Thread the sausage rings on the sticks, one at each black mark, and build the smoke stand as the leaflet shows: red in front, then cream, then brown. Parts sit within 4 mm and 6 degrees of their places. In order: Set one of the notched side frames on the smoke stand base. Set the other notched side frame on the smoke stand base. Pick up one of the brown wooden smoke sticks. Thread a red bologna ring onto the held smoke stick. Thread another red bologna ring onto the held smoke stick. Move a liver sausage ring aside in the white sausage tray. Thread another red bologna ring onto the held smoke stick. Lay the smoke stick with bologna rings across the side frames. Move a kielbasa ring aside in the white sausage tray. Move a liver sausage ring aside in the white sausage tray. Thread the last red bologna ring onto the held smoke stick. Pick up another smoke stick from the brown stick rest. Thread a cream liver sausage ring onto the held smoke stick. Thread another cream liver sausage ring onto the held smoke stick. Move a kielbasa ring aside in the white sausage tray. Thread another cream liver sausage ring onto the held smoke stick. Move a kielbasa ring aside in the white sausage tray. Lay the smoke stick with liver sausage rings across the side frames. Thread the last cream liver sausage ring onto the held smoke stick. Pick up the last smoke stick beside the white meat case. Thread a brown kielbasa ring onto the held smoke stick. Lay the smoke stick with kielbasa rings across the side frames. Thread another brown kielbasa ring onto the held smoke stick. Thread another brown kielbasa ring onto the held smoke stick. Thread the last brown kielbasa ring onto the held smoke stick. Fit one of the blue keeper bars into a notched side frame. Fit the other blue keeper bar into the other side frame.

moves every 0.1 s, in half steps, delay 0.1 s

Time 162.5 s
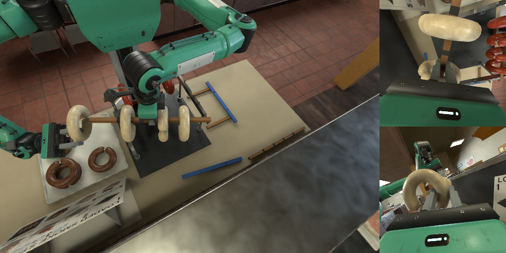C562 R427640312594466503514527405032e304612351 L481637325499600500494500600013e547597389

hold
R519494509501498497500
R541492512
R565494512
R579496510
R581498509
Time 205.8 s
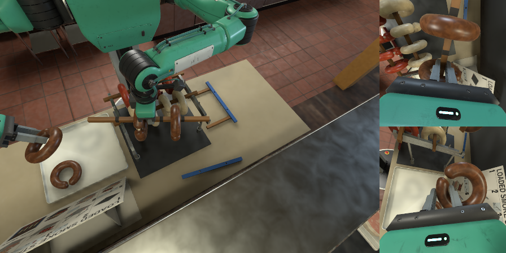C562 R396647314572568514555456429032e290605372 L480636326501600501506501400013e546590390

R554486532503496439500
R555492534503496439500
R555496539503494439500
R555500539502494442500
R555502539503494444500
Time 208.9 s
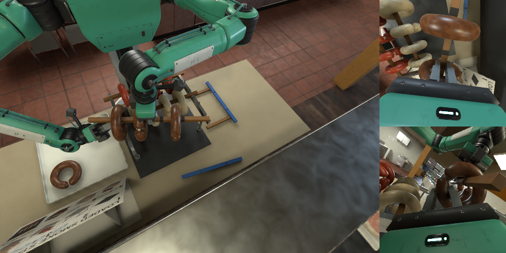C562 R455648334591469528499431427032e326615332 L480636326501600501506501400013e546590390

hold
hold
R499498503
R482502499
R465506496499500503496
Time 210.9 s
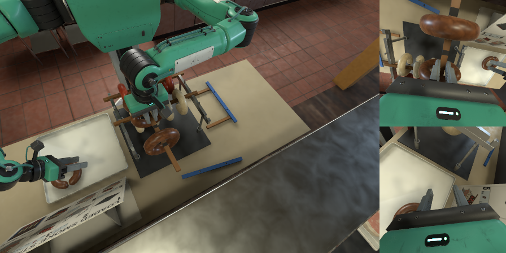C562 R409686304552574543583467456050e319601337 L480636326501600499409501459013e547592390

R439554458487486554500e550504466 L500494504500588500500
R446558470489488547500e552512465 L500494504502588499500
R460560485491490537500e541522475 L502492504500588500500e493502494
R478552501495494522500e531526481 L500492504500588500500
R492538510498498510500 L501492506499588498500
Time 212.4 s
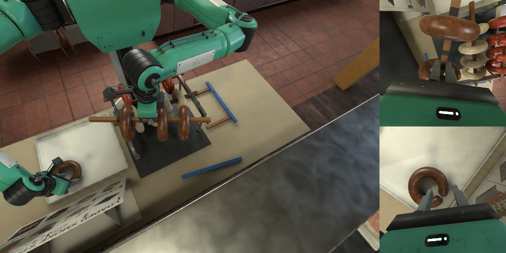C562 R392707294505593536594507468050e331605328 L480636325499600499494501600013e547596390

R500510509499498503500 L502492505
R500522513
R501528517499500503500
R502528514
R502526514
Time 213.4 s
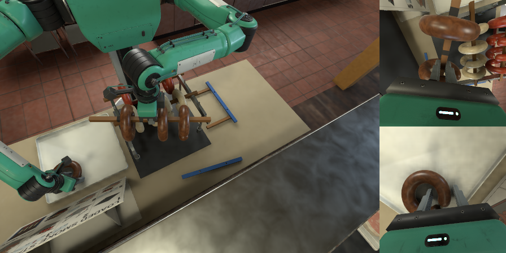C562 R392717298504593536594509468050e333609328 L480636326499600499494501600013e548596390

R501496502500500500460
R499496503500500500464
hold
hold
hold
hold
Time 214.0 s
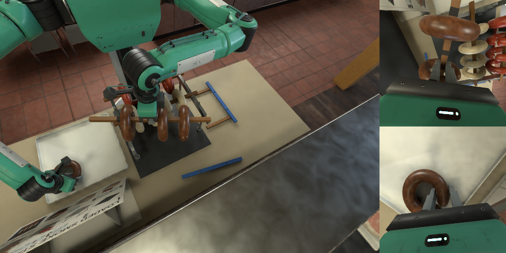C562 R392717297504593536594508468032e333609328 L480636326499600499494501600013e548596390

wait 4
R501494502
hold
hold
R502496504
R502492504
R502476504
R502454504502502499500
R509424509508508494500
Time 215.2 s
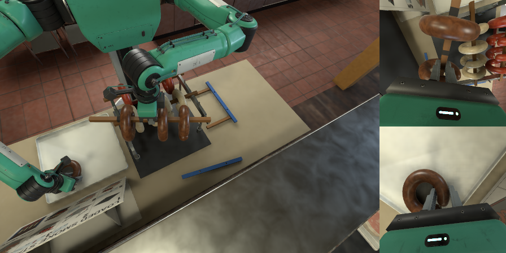C562 R393715298504593536594508468032e332608328 L480636326499600499494501600013e548596390

R518404516516516486500
R530398522526524475500
R538400526533530467500
R541402527536534464500 L501494502
R541404527538536463500
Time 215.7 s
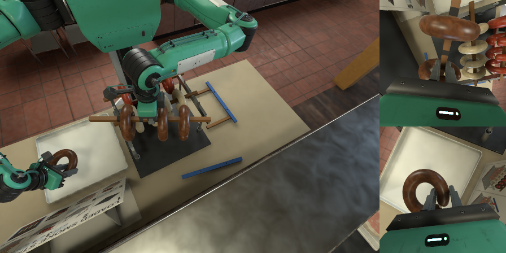C562 R399691301527583549588500453032e323604334 L480636326499600499494501600013e548596390

R542408525538534463500e472504521
R541412523536534464500e474502521
R540418521536536464500
R540424521538536463500
R538430520538534463500
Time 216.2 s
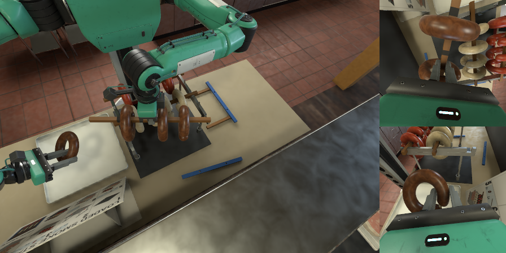C562 R410668307568548556566495425032e313605341 L480636325499600499494501600013e548596390

R536436516536536464500
R535438515536536464500
R533440515536536464500
R533446514536536464500
R530448513536536464500
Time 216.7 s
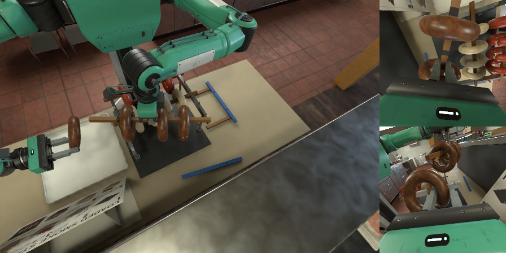C562 R421650311594499534534508406032e305609350 L480636325499600499494501600013e548596390

R527454512533532465500
R524462509529528471500
R517474508521520479500
R512484508514514487500
R507490506507506492500
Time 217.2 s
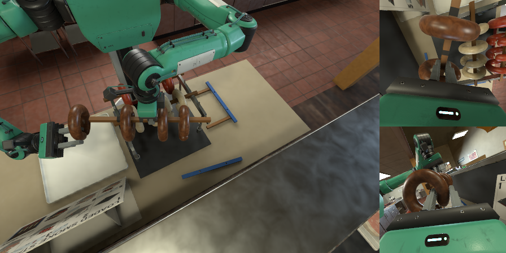C562 R427640313595471507515526405032e303612352 L480636325499600499494501600013e548596390

hold
hold
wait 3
R501496506
hold
hold
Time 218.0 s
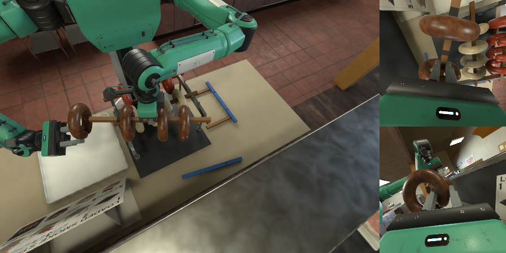C562 R427639313594467504513528405032e303612352 L480636325499600499494501600013e548596390

hold
R520496504500502496500
R541496503501502493500
R564498506502502495500e544518456
R578500508
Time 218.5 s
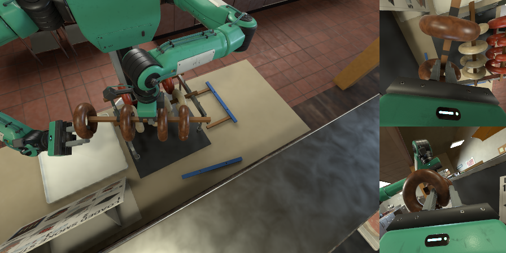C562 R435640314593464502513528405032e308615347 L480636325499600499494501600013e548596390

R579500510
R570502508
R556504507
R545506506
R536506506
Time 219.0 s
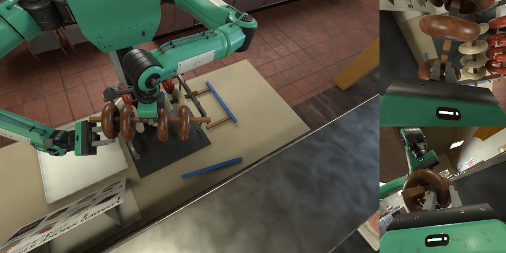C562 R453641315593464502513529405032e319621338 L480636325499600499494501600013e547596390

R534504507
R534500507
R533498505e531510481
R531498506e529506482
R531498506
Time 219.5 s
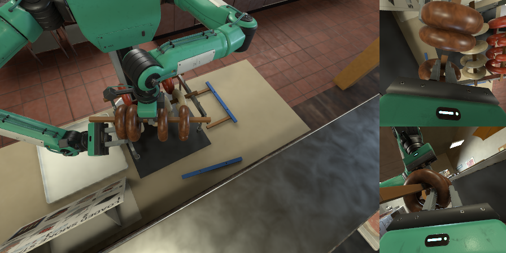C562 R461642316593464502513529405032e325624335 L480636325499600499494501600013e547596390

R529498506
R527498505
hold
hold
R488496503
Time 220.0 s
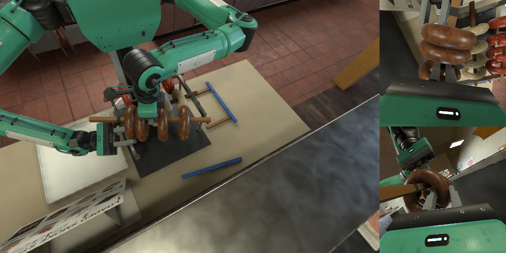C562 R467643316593464502513529405032e330626332 L480636325499600499494501600013e548596390

R477496502
R468496502
R466496502
R470498503
R479498503
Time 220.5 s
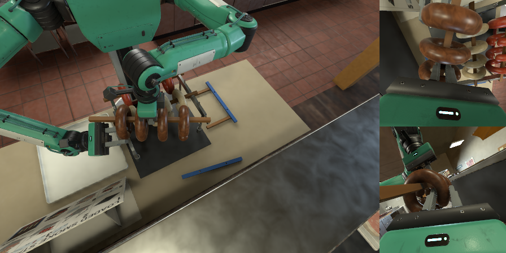C562 R459643316593464502513528405032e325624335 L480636325499600499494501600013e548596390

hold
hold
hold
hold
R500498504499500498522
hold
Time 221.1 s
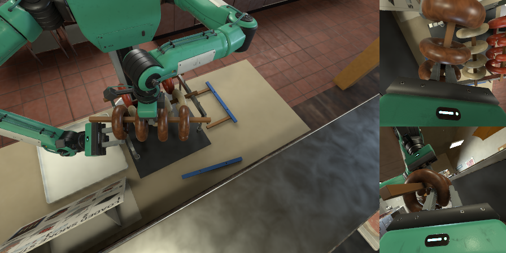C562 R458643315593464502513529405032e323623336 L480636325499600499494501600013e548596390

hold
hold
R497498503
R484502503
R464506503500500500526
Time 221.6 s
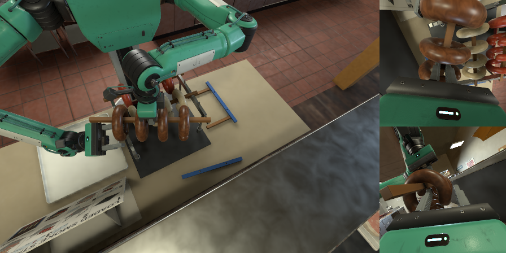C562 R457643315593463502513528405054e323623336 L480636325499600499494501600013e547596390

R446508503497500499500
R435512501495502494500e473490519
R426516497487504477500
R418516494481506467500
R405506495487504475500 L507494506500496500500
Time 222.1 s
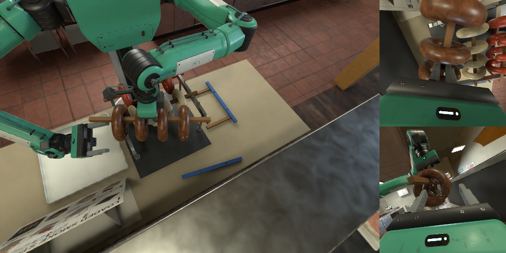C562 R442646315590456502514523404080e316622341 L480636326499600499494501600013e547596390

R398486498497500493500 L510496508502492499500
R411470503506498513500 L516496515502488499500
R433462507513496525500 L521496517500484500500
R457468507513496525500 L530500517500478500500
R477478504510496517500 L535498519501474497500
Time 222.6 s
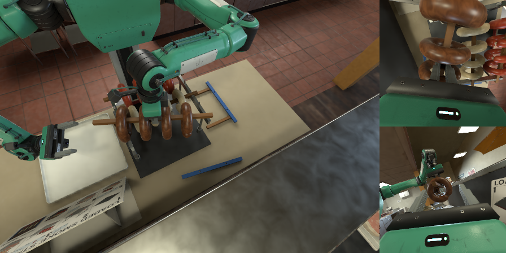C562 R418643313590456502513523404080e302614354 L483637327500600500485500599013e550597391

R492488502506498508500 L540502519501470497500e524496520
L540510519502470499500e528504522
L536526521502472499500e524512520
L528538518501478497500
L517548514501486497500
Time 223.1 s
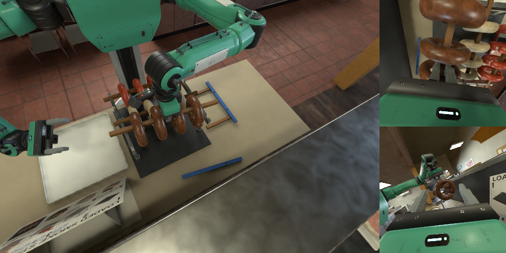C562 R415640313593464502513529405080e298611359 L493642332501600501459499591013e558598397

L508550507500494500500
L502552505
L500550504
L502542504
L502534504
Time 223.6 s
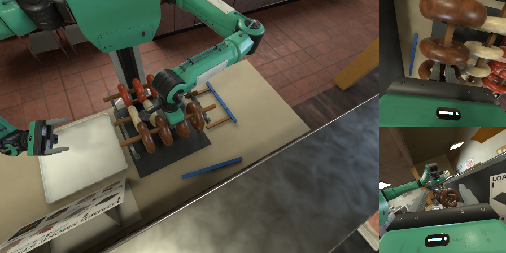C562 R415640313593463501513529405080e298611359 L496658333502600502453499588013e560607399

L502522504
L500512504
hold
L500494504
hold
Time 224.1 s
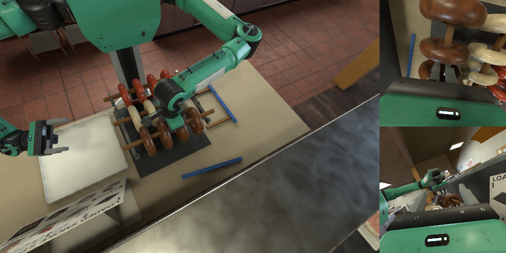C562 R415640313593463502513529405080e298611359 L496666333502600502453500588013e560611399

hold
L501494502500498500500
L500500500
L500502500e497500497
L500502500e497500497
L501502502e497502497
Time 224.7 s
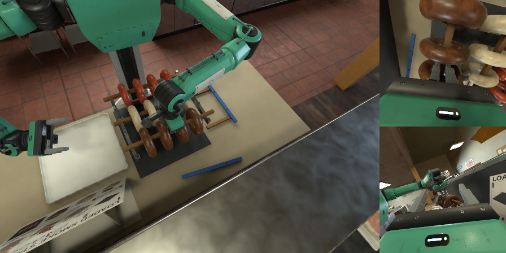C562 R415640313593463502513529405080e298611359 L496667333502600502452499588013e559612399

R500498504 L500504504e497504497
L499504503e497504497
L499502503e497502497
L501502502e497502497
L501502502e497508499
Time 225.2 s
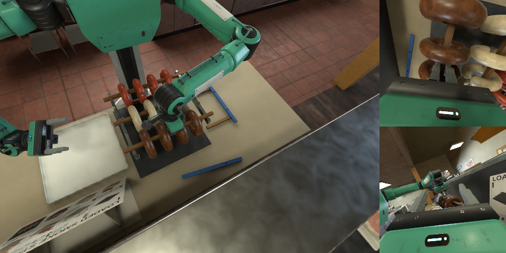C562 R415640313593463502513529405080e298610359 L496670332502600502452499588013e559613399

L502504504e497504497
L500504504e500500500
L500502504
L502500504
L502498504
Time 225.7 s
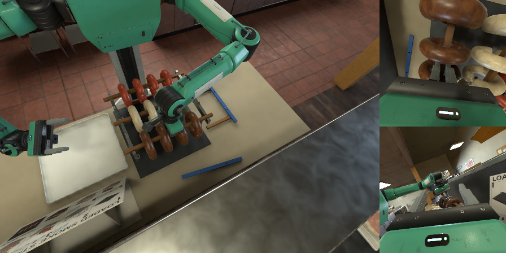C562 R415640313593463502513529405080e298611359 L496673332502600502452500588013e559614399

L502498504500498500500
hold
hold
L501492502500500500500
hold
hold
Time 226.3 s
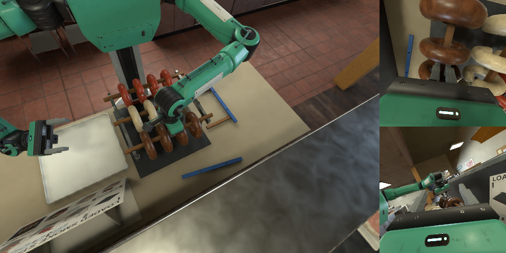C562 R415641313593463502513529405080e298611359 L496673332502600502452499588013e559614399

hold
L500498504500500500513
hold
hold
hold
L503498501
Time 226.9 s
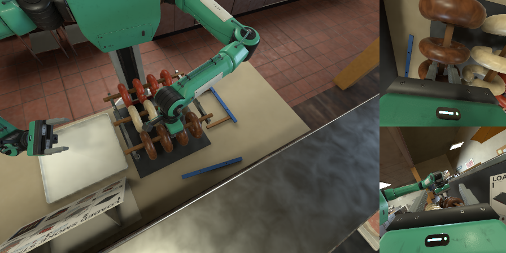C562 R415640314593463502513529405080e298611359 L496673333502600502452499588026e559614399

L502482504
L502464504
L502444505498498501500
L508434512498494501514
L528448533500482500500
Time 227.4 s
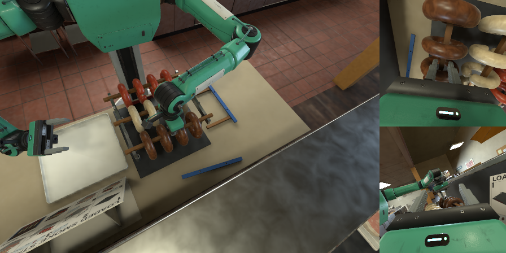C562 R415640313593463502513529405080e298611359 L496666333501600501451500587026e560611399

L549468554500468500500
L568486577500454500500e563490570
L578494590500448500500
L582498592501446502500
L582500592501444502500
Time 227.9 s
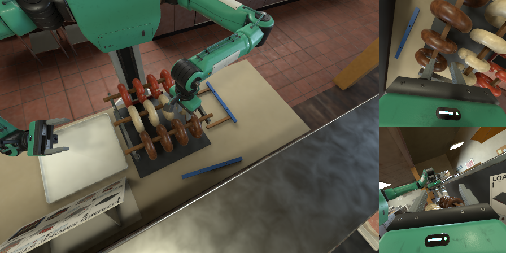C562 R415640313593463502513529405080e298611359 L510658348501600501426501567040e574607415

L580500593500444500500
L580502593500446500500e548498614
L582510592501446502500e539498619
L581518590501444502500
L578528588500446500500
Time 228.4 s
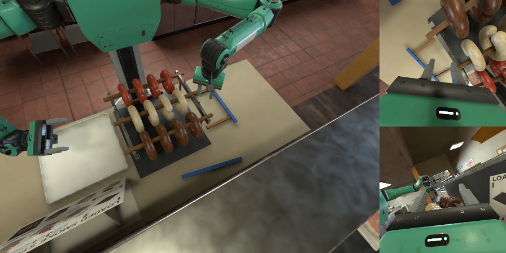C562 R415640313593463502513529405080e298610358 L532659373500600500402500521040e588608447

L576540584500450500500
L569556578500454500500
L561572571500458500500
L551588558500464500500
L541598547500472500500
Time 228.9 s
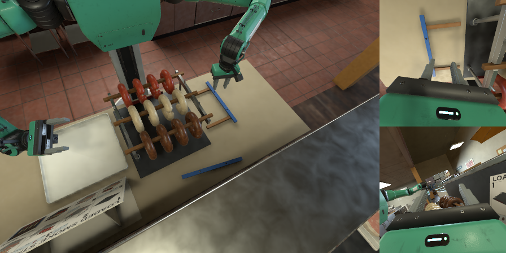C562 R415640314593464502513529405080e299610358 L551673395500600500403500475040e591611479

L534602540500478500500
L528600533500480500500
L521590526500484500500e498514505
L515576518500490500500
L507556510
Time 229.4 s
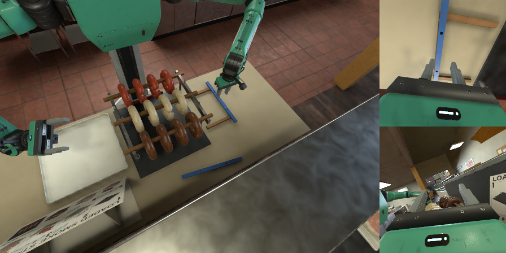C562 R415640314593464502513529405080e298611358 L561702405500600500411500454040e590616488

L502540505497498499500
L500520504
L501504502
hold
hold
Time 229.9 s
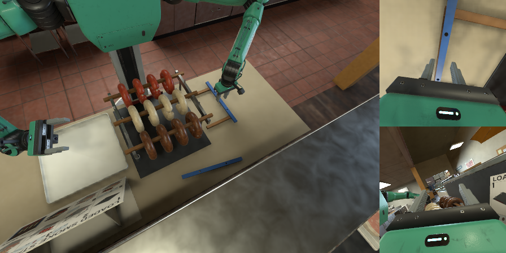C562 R415640314593464502513529405080e298611359 L562709406500600499412500452040e589618487

hold
hold
L498500501
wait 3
L502512504501500497500
L506528504502500495500
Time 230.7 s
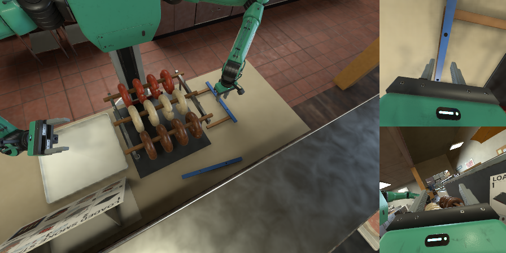C562 R415640314593464502513529405080e298611359 L562710406501600499412500452040e589618487

L506532504
L503526501499500498500
L501514502
hold
hold
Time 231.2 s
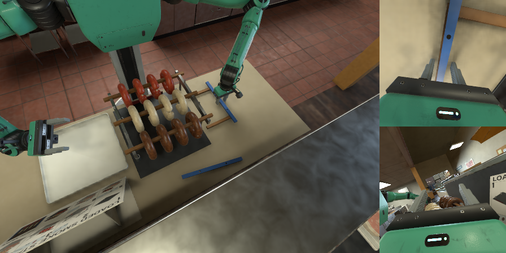C562 R415640314593464502513529405080e298611359 L563717406503600500412503452040e589621485

L499498503500500500460
hold
hold
hold
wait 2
L500478500
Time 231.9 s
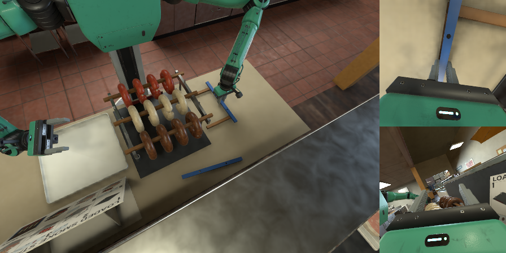C562 R415640314593464502513529405080e298611359 L563717406503600500412503452017e589621485

L500454500
L496428500
L488406497
L475392489
L461390483e505472482
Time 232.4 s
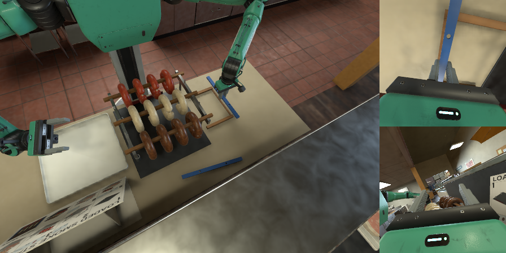C562 R415640314593463502513529405080e298611359 L562702406503600500412503452017e589616489

L452390476
L445394470
L435402468
L426410463
L415424458
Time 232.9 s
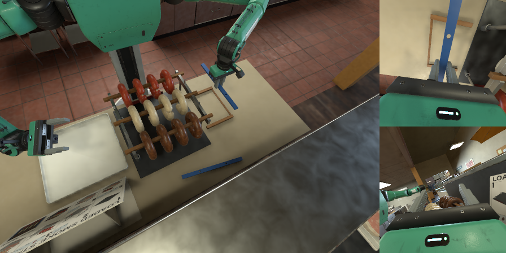C562 R415640314593463502513529405080e298611358 L548673399503600500412503452017e591611480

L406438453e494490382
L400452449501500502500e489488375
L397462448e478490371
L394472447e465496366
L393480448e455496369
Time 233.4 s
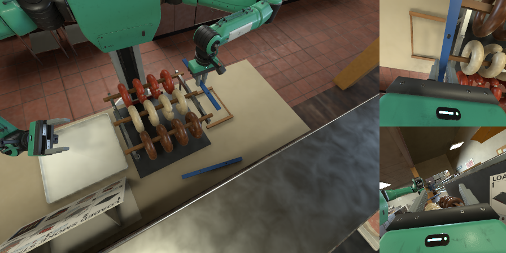C562 R415640313593463502513529405080e298610358 L519656383503600500412502452017e586608440

L392486446e446498373
L392488446499500503500e440498382
L392494446e429498387
L394496445
L394498445
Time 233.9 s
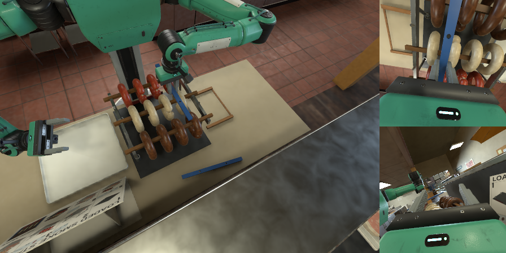C562 R415640313593463502513529405080e298611359 L492654369502600501412502452017e572607413

L394500445
L394498445497500503500
L394498445
L394500447
L400502449e402496444
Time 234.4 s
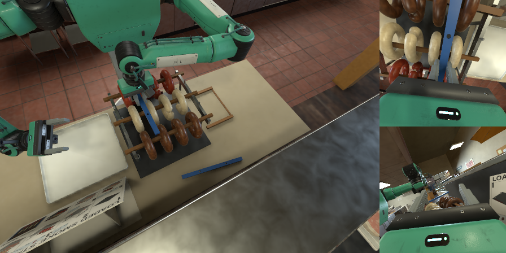C562 R415640313593463502513529405080e298611359 L463654353501600500412501452017e547607389

L419516458e420500460
L445530470
L473536484
L493534494
L501522502
